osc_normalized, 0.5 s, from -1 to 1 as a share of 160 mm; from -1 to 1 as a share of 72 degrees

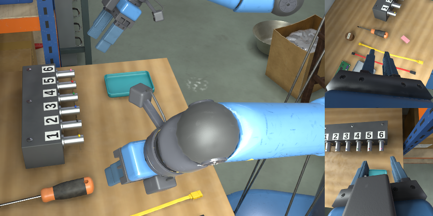R 522 -330 134, 64 2 -77, 2 -100 0, 60. L 614 151 174, 31 -56 -77, -95 -18 -26, 24. Camera 759 638 710, -31 -72 -62, -93 37 4

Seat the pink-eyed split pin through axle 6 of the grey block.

done
